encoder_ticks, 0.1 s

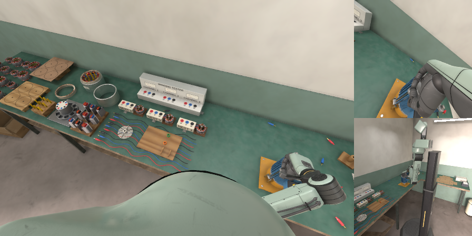R joints 54 14 103 28 -88 -40, 484 -369 181, 5 0 -100, 99 -13 5, 0, tips 21 44 128, 25 68 131, 8 54 75, -13 52 68. Torso joints 753. Base. Head 19 54. Camera 99 25 923, 55 19 -81, 33 -94 0
2664,2211,3217,2366,1051,1590,0,21,44,128,25,68,131,8,54,75,-13,52,68,753,0,0,2048,2267,2667

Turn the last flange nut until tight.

2666,2213,3215,2364,1049,1590,0,21,43,128,25,69,131,8,54,76,-13,52,68,753,0,0,2048,2265,2667
